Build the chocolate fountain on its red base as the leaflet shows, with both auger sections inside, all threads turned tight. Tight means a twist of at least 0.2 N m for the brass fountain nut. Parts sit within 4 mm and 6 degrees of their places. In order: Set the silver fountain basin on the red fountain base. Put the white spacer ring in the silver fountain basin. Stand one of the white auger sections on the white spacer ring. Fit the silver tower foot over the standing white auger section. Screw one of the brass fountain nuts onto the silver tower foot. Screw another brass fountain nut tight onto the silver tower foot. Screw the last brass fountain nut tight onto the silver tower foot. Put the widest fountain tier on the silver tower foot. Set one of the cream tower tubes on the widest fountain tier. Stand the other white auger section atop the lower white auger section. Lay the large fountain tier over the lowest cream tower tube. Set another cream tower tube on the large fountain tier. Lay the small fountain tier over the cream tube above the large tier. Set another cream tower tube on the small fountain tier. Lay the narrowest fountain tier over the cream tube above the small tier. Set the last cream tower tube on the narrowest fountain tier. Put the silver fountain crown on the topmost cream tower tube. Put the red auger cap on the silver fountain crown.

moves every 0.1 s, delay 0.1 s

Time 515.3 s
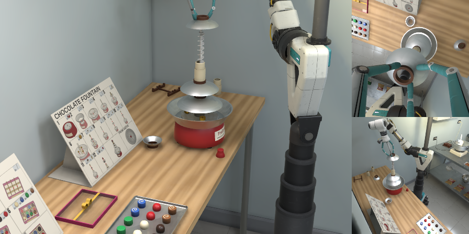C525 R529642787511597480554511583048t500467699i520512697m471517699e596593846

R501541499
R501547499498500499500
R501553499
R502557499
R502559499
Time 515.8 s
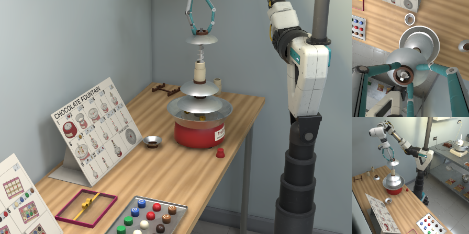C525 R529658787512597478554512583048t500467699i520512697m470517699e594599852

R502557498
R502551498501500501500
R502542498502500502500m508491498
R502530498
R502521498
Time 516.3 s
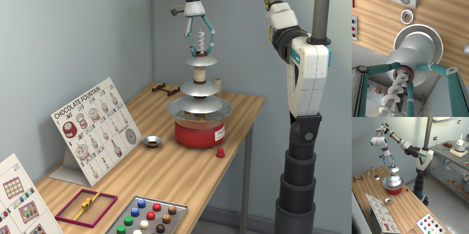C525 R529681787511597479554512583048t500467699i520512697m471517699e591606857

R502513499
R502508499
hold
hold
hold
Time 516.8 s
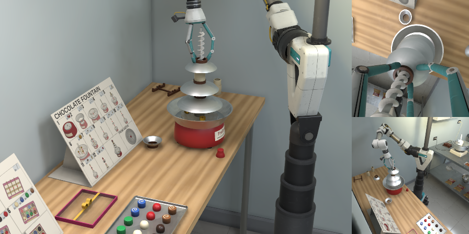C525 R529685787510597479554512583048t500467699i520511697m471517699e591606858

R500502500
R499501500
hold
R499501499
hold
R500501498
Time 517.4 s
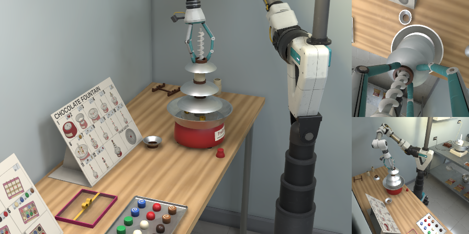C525 R529685787510597479554512583048t500467699i520512697m470517699e591606857

R501501498
R502501498
R503501498
R503501499
R503501500
hold
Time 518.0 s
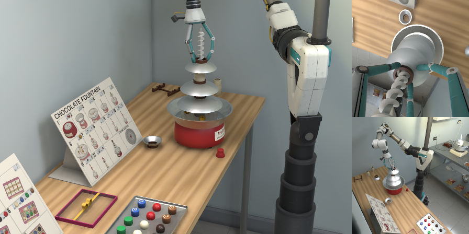C525 R529685787510597479554512583048t500467699i520512697m470517699e591606857

R503501501
R502501501
R501501502
R500501501
R499501500
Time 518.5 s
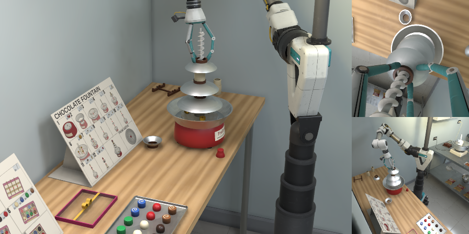C525 R529685787510597479554512583048t500467699i520511697m470517699e591607858

hold
R499501498
hold
R500501497
R501501497
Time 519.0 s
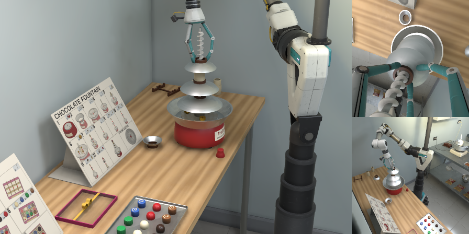C525 R529685787510597479554512583048t500467699i519512697m470517699e591607857

R502501498
R503501499
hold
R502501500
Rt500507499i501501501
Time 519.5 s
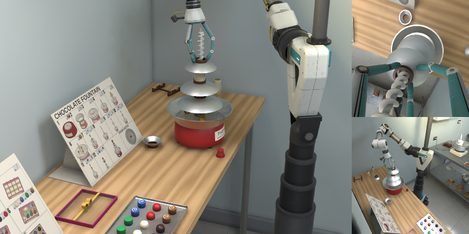C525 R529685787510597479554512583048t500467699i520512697m470517699e591606857

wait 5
R501503499
hold
R501504499
R501504500
hold
Rm510492498
hold
hold
R502501499
R502498499
R501495499
R501493499
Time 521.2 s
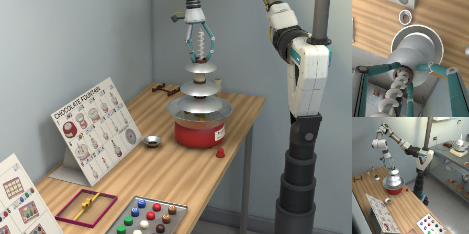C525 R529685787510597479554512583048t500467699i520512697m470517699e591607857

hold
R502494499i499499500
hold
hold
hold
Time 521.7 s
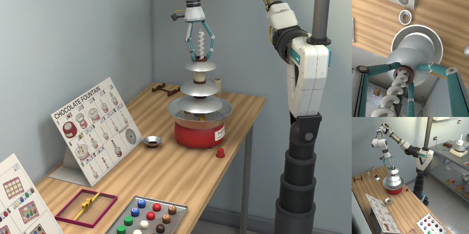C525 R529683787510597480554512583047t500467699i520512697m472518699e591606857

hold
R501500498501501500500
R502502498
R502504498
R502506498
R502506498
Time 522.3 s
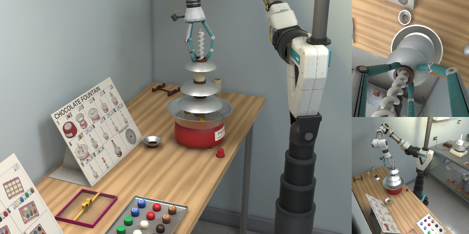C525 R529684787510597480555511583047t500467699i520512697m472518699e591606857

R501505499
Ri501501501m507489498
R501504499
hold
hold
R500503499
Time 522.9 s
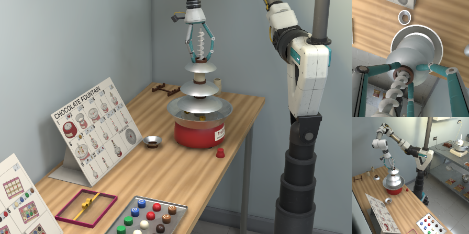C525 R529685787510597480555511583047t500467699i519511697m472518699e591606857

R500501500
R499501499
hold
R500501497
hold
R502499496i500499500m508490498
